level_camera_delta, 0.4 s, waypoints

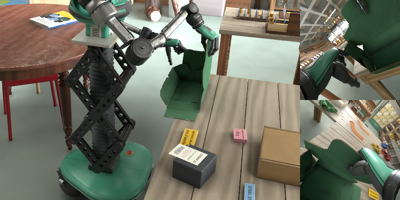R 291 698 1758, 0 100 -2, 97 0 -25, 0, tips 16 43 123, 20 54 125, 5 55 125, -12 54 121, -28 53 109. L 183 813 1955, 52 85 -6, -84 52 12, 70, tips 15 11 123, 15 -105 124, 6 -43 74, -10 -40 66, -21 -39 60. Base. Camera 1710, 1 48 88, 100 -3 0

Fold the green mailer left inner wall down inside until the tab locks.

R499506499501501501500t505536478i500479489m500488494r500495498l502496499 L493496449500481493499i500501500m500500500r500500500l500500500 B500500500
